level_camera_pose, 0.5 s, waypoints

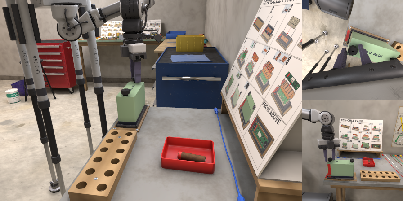R -60 202 729, 0 100 0, 37 0 -93, 33. Camera 327, -1 37 93, 100 3 0
R485551432500600500537500407033

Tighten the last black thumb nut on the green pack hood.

R485551432500600500537500407021
